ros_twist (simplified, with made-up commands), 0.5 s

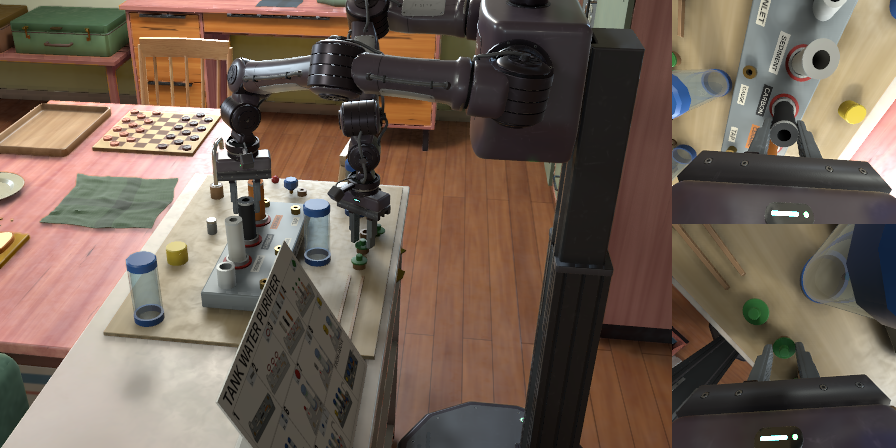R 348 -4 41, 0 0 -100, 87 -50 0, 32. L 592 50 132, 0 0 -100, 96 27 1, 34. Base. Camera 180 1505 922, 13 -86 -49, -99 -15 0

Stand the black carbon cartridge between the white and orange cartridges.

right_twist: {linear: {x: 0.003, y: 0.001, z: 0.000}, angular: {x: 0.00, y: 0.00, z: 0.00}}
right_gripper: {position: 0.032}
left_twist: {linear: {x: 0.003, y: -0.002, z: 0.026}, angular: {x: 0.00, y: 0.00, z: -0.01}}
left_gripper: {position: 0.028}
cmd_vel: {linear: {x: 0.000, y: 0.000}, angular: {z: 0.000}}
